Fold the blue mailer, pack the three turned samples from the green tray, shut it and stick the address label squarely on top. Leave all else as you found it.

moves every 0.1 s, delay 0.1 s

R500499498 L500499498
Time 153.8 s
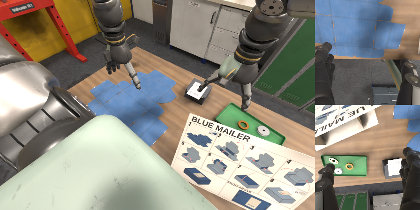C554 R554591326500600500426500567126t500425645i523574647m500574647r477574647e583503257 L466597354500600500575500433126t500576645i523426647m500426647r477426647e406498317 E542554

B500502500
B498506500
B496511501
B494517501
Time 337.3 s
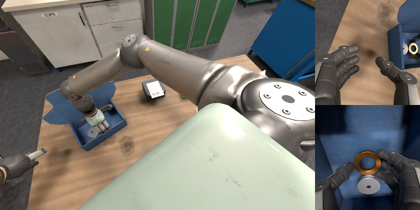C558 R423677328501600499562498422052t500464644i523527646m500534647r477523646e486567338 L379646281489584553583479551031t500525645i523477647m500476647r477476646e367551177 E461557

Rt500488501i500515500m500508500r500518501
Rt500488500i500509500m500504500r500513501
Rt500490500m500501500r500506500
Rt500496500
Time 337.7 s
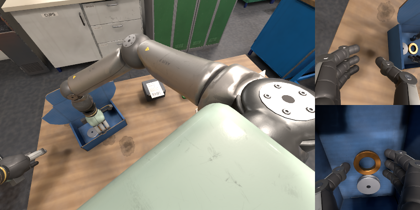C558 R423677328501600499562498422069t500454645i523541647m500542647r477539647e486567338 L379646281489584553583479551031t500525645i523477647m500476647r477476646e367551178 E461557

R501492499t500502500
R502479499499500500500t500505500
R503464500t500505500
R504453500t500504500
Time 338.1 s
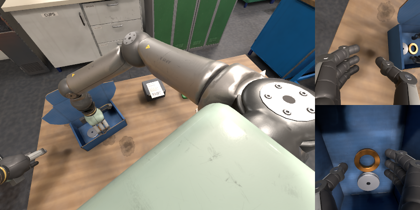C558 R424673328501600498562498422071t500452645i523541647m500542647r477541647e487564339 L379646281489584553583479551031t500525645i523477647m500476647r477476646e367551177 E461557

R513455502500502499500t500502500i500502500m500501500r500502500
R531468506500506499500
R546482509500510500500
R553490511500511500500m500501500
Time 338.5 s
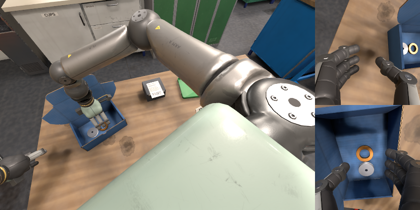C558 R430656329502600498559498419069t500455645i523542647m500542647r477542647e495554346 L379646281489584553583479551031t500525645i523477647m500476647r477476646e367551178 E461557

R555494512499512500500e548496523
R555495511499512500500e549495520
R554495510500511499500
R553495510500511499500
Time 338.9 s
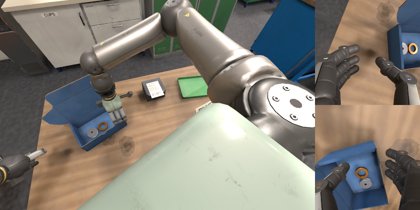C558 R453653334500600498544498410069t500455645i523543647m500542647r477543647e516552356 L379646281489584553583479551031t500525645i523477647m500476647r477476646e367551177 E461557

R554495511499512500500
R554495513500512500500
R554496515500513499500
R553497517500514499500e555496498
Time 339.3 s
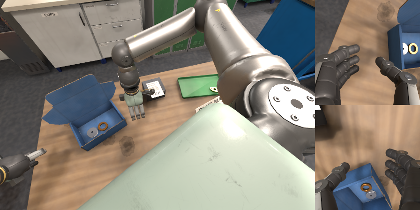C558 R476650339500600498527498404069t500455645i523543647m500542647r477543647e540551361 L379646281489584553583479551031t500525645i523477647m500476647r477476646e367551177 E461557

R551497519500514500500
R550497521500515500500
R549499523499515500500
R549499525500516499500
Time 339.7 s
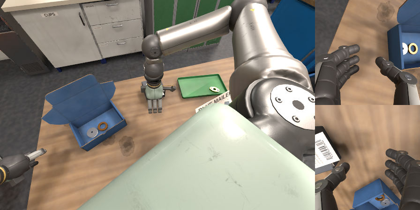C558 R498649348500600498506498400069t500455645i523543647m500542647r477543647e565550357 L378646281489584553583479551031t500525645i523477647m500476647r477476646e367551177 E461557

R549500526500517499500
R547500526500517500500
R548501526500516500500
R548502525500516500500
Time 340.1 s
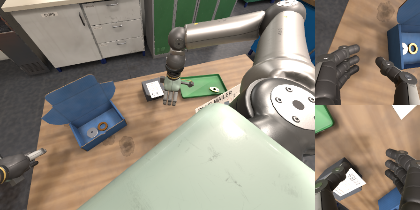C558 R519649359499600497480497402069t500455645i523543647m500543647r477543647e586552348 L378646281489584553583479551031t500525645i523477647m500476647r477476646e367551177 E461557

R548504525501516500500
R548506524501516499500
R549508523500516499500
R548509523500516500500
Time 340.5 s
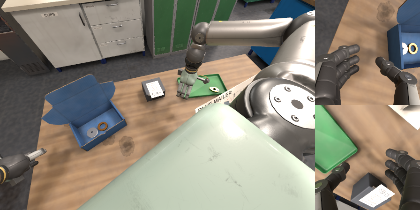C558 R540651370499600498457497410069t500455645i523543647m500543647r477543647e600553339 L378646281489584553583479551031t500525645i523477647m500476647r477476646e366551177 E461557

R548511521501515500500
R548512521501515500500
R548513520500515500500
R548513521500515500500
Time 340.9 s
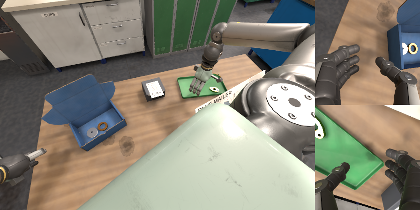C558 R561657380498600498437497422069t500455645i523543647m500543647r477543647e607554332 L378646281489584553583479551031t500525645i523477647m500476647r477476646e366551177 E461557

R548513521501516499500
R549512521501516499500
R544511518500514500500
R537510515500511500500
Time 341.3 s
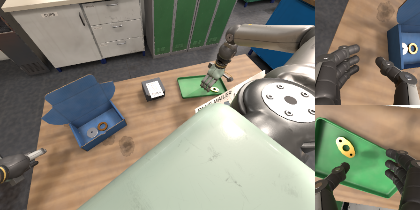C558 R582663390498600498421497439069t500455645i523543647m500543647r477543647e607554331 L378646281489584553583479551031t500525645i523477647m500476647r477476646e366551177 E461557

R524506510501507500500
R510501504
R502499499501501499500
hold
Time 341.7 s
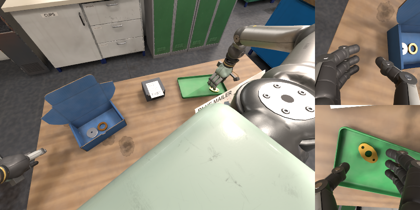C558 R593666395497600498414497449069t500455645i523543647m500543647r477543647e605555333 L378646281489584553583479551031t500525645i523477647m500476647r477476646e366551177 E461557

hold
R498508501500502500500
R496517503500503500500
R496520503500502500500
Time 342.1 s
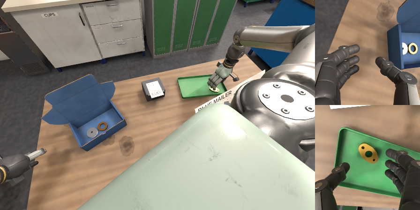C558 R593667395498600499413498450069t500455645i523543647m500543647r477543647e605555334 L378646281489584553583479551031t500525645i523477647m500476647r477476646e366551178 E461557

R498519500500501500500
R499515499
R500511498
R501506498
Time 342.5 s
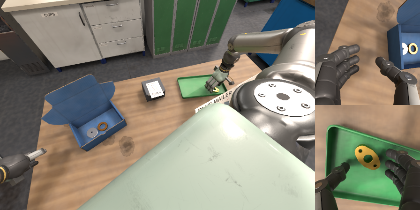C558 R592676396498600498412497452069t500455645i523543647m500543647r477543647e601558337 L378646281489584553583479551031t500525645i523477647m500476647r477476646e366551177 E461557

Rt500502500i500498500m500498500r500498500
Rt500505500i500495500m500495500r500495500
Rt500509500i500491500m500492500r500491500
Rt500512500i500489500m500489500r500490500
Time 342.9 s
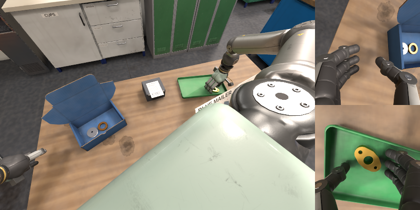C558 R592677397499600500412499452067t500456645i523541647m500541647r477541647e600558338 L378646281489584553583479551031t500525645i523477647m500476647r477476646e366551178 E461557

Rt500512500i500488500m500488500r500489500
Rt500512500i500488500m500488500r500488500
Rt500512500i500488500m500502500r500488500
Rt500512500i500495500r500493500
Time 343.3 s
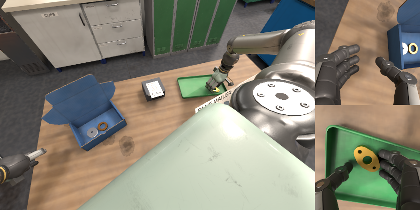C558 R592677397499600500412499452049t500463645i523528647m500530647r477528647e600558338 L378646281489584553583479551031t500525645i523477647m500476647r477476646e366551178 E461557

Rt500512500i500495500r500495500
Rt500512500i500499500r500496500
Rt500503499i500498499m500497499r500498499
Rt500509497i500494498m500491499r500494498
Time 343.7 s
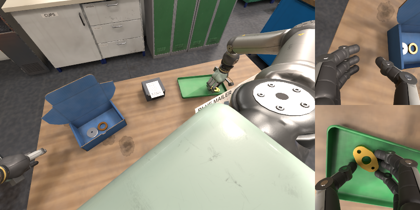C558 R593677397499600500412499452046t500471645i523522647m500534647r477520647e600558338 L378646281489584553583479551031t500525645i523477647m500476647r477476646e366551178 E461557

Rt500516495i500489497m500487498r500491497
Rt500519494i500489497m500489498r500490497
Ri500489497m500492498
Rt500516495i500488497m500491498r500496499
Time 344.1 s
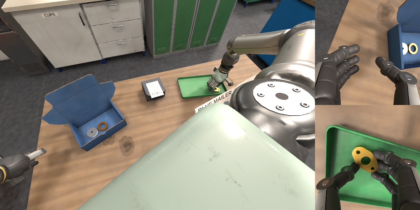C558 R592677396499600499412499452034t500476643i523519646m500527646r477512644e600558338 L378646281489584553583479551031t500525645i523477647m500476647r477476646e366551178 E461557

Rr500498500
hold
hold
R499495498
R499486498
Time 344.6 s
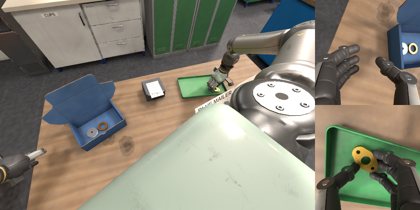C558 R592677396498600499412498452033t500476643i523519646m500527646r477510644e600558338 L378646281489584553583479551031t500525645i523477647m500476647r477476646e366551178 E461557

R497473500500497501500i500486496m500490498
R494463498500493500500t500510498i500488497m500492499r500501501
R486458495500489500500t500511497i500487496m500491498
R477459490500487500500t500514496r500499500
